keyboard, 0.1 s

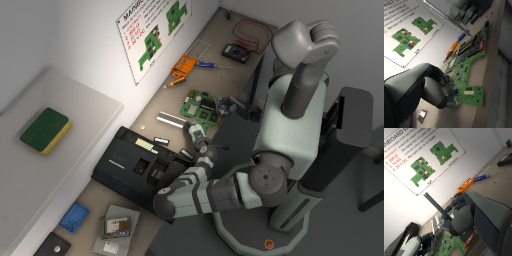R 61 1126 719, -96 -2 -29, -29 5 96, 0, tips 15 29 91, 15 46 92, 6 37 57, -9 35 50. L -24 1211 648, -14 91 39, 32 41 -85, 12, tips 14 -20 88, 15 -53 91, 5 -36 63, -8 -34 56. Base. Camera 1971, -3 87 49, 100 4 0

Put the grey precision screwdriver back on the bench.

R> x1 L> z3
